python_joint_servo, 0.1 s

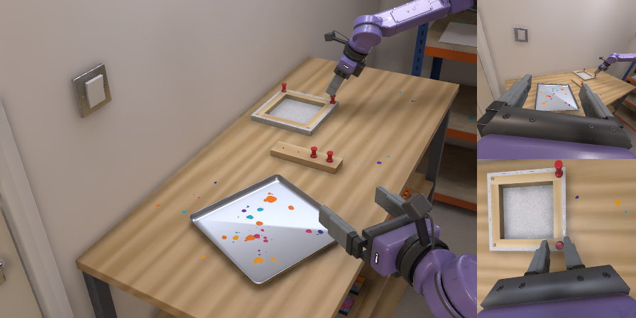R joints 97 89 67 110 50 66 25, 500 -464 70, 41 -10 -91, -23 -97 0, 30. L joints 123 114 60 112 -4 -62 114, 459 379 301, 60 -80 -7, -80 -60 -5, 94. Torso joints 786. Base. Camera 503 1014 819, 17 -81 -56, -98 -17 -5
right.servo_j([1.701, 1.556, 1.177, 1.924, 0.869, 1.148, 0.428])
right.gripper.move(0.030)
left.servo_j([2.154, 1.986, 1.048, 1.952, -0.075, -1.081, 1.993])
left.gripper.move(0.094)
torso.move(0.786)
base.move(0.000, 0.000, 0.000)

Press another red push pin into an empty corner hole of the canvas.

right.servo_j([1.732, 1.512, 1.190, 2.004, 0.861, 1.198, 0.411])
left.servo_j([2.155, 1.983, 1.045, 1.949, -0.074, -1.080, 1.991])
